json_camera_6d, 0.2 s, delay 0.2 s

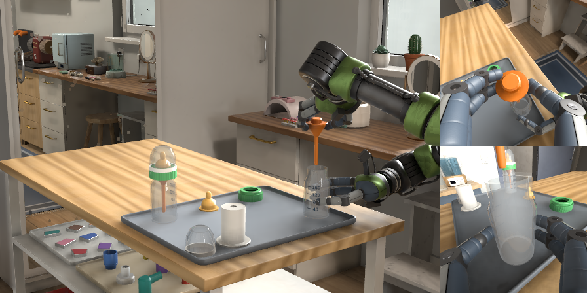R 222 112 1527, -98 18 -2, -6 -22 97, 53, tips 0 -34 145, 12 36 147, -12 35 147. L 212 -50 1485, -23 39 89, 97 15 18, 33, tips 0 25 145, 12 -24 146, -12 -26 147. Base. Camera 497, 0 -98 -22
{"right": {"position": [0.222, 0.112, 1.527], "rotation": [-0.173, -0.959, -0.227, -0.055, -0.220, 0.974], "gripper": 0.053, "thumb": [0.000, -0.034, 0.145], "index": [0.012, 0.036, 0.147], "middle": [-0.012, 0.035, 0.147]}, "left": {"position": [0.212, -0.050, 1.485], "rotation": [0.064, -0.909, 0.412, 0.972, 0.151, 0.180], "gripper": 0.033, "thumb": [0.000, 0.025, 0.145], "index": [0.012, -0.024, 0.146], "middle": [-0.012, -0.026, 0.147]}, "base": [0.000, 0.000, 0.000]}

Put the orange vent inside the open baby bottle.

{"right": {"position": [0.222, 0.112, 1.527], "rotation": [-0.172, -0.959, -0.227, -0.055, -0.220, 0.974], "gripper": 0.038, "thumb": [0.000, -0.024, 0.143], "index": [0.012, 0.027, 0.146], "middle": [-0.012, 0.026, 0.146]}, "left": {"position": [0.217, -0.051, 1.488], "rotation": [0.071, -0.910, 0.408, 0.974, 0.152, 0.170], "gripper": 0.031, "thumb": [0.000, 0.025, 0.145], "index": [0.012, -0.023, 0.147], "middle": [-0.012, -0.023, 0.147]}, "base": [0.000, 0.000, 0.000]}
